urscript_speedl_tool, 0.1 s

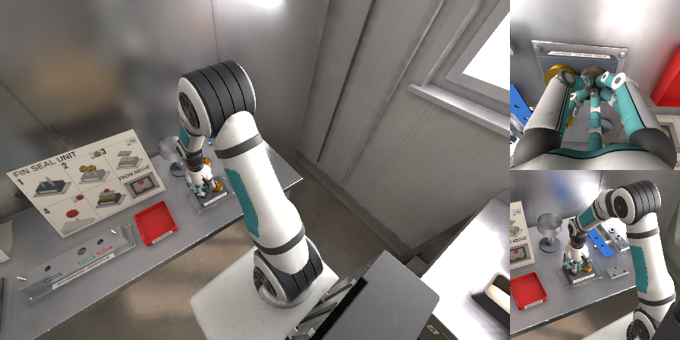R -220 750 510, 0 100 0, -96 0 27, 18, tips 0 -17 146, 15 -5 146, 9 13 146, -10 15 146, -17 -5 146. Camera 831, 0 77 63, 100 0 0

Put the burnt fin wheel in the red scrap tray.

speedl(in_tool([0.000, 0.000, 0.000, 0.00, 0.00, 0.00]), a=5)
rq_move(250)
set_thumb([0.000, 0.000, 0.000])
set_index([0.000, 0.000, 0.000])
set_middle([0.000, 0.000, 0.000])
set_ring([-0.010, -0.016, -0.002])
set_little([0.000, 0.000, 0.000])
